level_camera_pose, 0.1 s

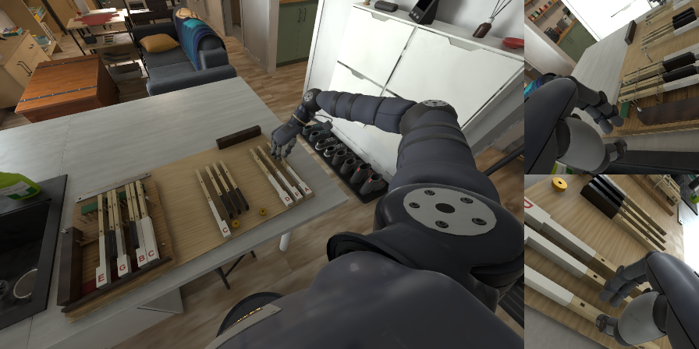R 77 538 510, -4 100 -1, -87 -4 -48, 14, tips 15 32 125, 24 61 126, 6 62 125, -10 40 66, -21 39 59. L -627 367 73, 17 96 24, -55 29 -78, 14, tips 15 -32 124, 23 -61 125, 6 -61 125, -10 -40 66, -21 -39 59. Base. Camera 1499, 0 79 62, 100 0 0
R519635377496600499413496452014t500500500i500500500m500500500r500500500l500500500 L343592268517596524445529422014t500500500i500500500m500500500r500500500l500500500 B500500500

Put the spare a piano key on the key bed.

R520635378497600499413497452014m500499500 Lt500499500l501500500
